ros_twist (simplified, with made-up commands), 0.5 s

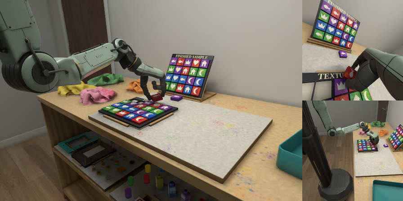R 606 30 78, 14 -4 -99, 82 -56 14, 25, tips 20 25 148, 20 86 150, 8 53 80, -14 50 71. Base. Camera -26 -542 348, 68 65 -33, 68 -73 -5

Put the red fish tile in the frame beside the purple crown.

twist: {linear: {x: -0.028, y: 0.101, z: -0.001}, angular: {x: -0.05, y: -0.07, z: -1.18}}
gripper: {position: 0.010}
thumb: {thumb_x: 0.000, thumb_y: 0.000, thumb_z: 0.000}
index: {index_x: 0.000, index_y: 0.000, index_z: 0.000}
middle: {middle_x: 0.000, middle_y: 0.000, middle_z: 0.000}
ring: {ring_x: 0.000, ring_y: 0.000, ring_z: 0.000}
cmd_vel: {linear: {x: 0.000, y: 0.000}, angular: {z: 0.000}}
